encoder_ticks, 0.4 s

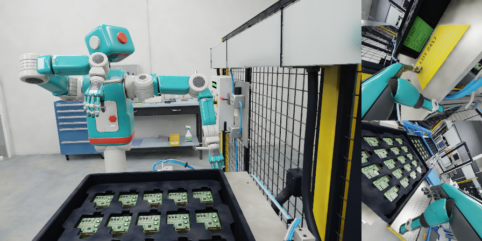R joints 112 11 -86 111 -104 96 -81, 297 48 269, 0 0 -100, 100 0 0, 63, tips 10 -8 81, 14 69 82, 3 70 83, -8 70 80, -19 69 68. L joints 58 98 -118 93 87 14 -3, 201 414 7, 9 9 -99, -100 0 -9, 63, tips 10 8 81, 16 -70 82, 4 -71 83, -6 -27 44, -14 -26 39. Torso joints 568. Camera 1040 283 389, -98 1 -21, 2 100 -3
3325,2172,1065,3310,860,3140,1124,63,10,-8,81,14,69,82,3,70,83,-8,70,80,-19,69,68,2711,3162,702,3107,3042,2203,2011,63,10,8,81,16,-70,82,4,-71,83,-6,-27,44,-14,-26,39,568

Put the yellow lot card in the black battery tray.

3325,2171,1065,3309,860,3140,1124,63,10,-8,81,14,69,82,3,70,83,-8,70,80,-19,69,68,2635,3109,687,2923,2795,2365,2322,63,10,8,82,15,-69,82,4,-69,83,-6,-26,43,-14,-26,39,568
